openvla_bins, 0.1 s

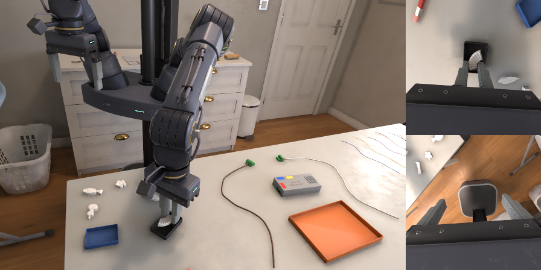R -329 -143 685, -9 86 51, -96 -21 18, 110. L -73 180 587, -9 86 51, -86 -33 40, 18. Camera 488, 9 -86 -51

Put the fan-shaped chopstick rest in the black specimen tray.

128 128 128 128 128 128 255 128 130 129 128 128 128 0
